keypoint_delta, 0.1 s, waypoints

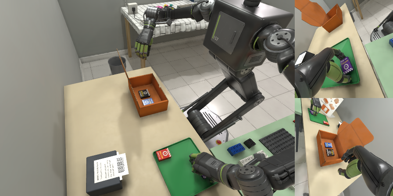R -4 461 764, -5 99 -13, -37 -14 -92, 30, tips 15 24 125, 21 69 125, 4 69 126, -12 70 122, -27 72 109. L 217 616 199, 0 100 0, 59 0 -81, 63, tips 15 -8 125, 23 -86 126, 6 -86 126, -10 -40 66, -21 -39 59. Base. Camera 1415, 0 73 69, 100 -1 0

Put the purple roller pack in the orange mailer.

R499500500500499497504501505t500500500i500500500r500500500l500501500 L498500502496501507504501495t500497500i500504500m500505500r500499499l501500500 B500500501
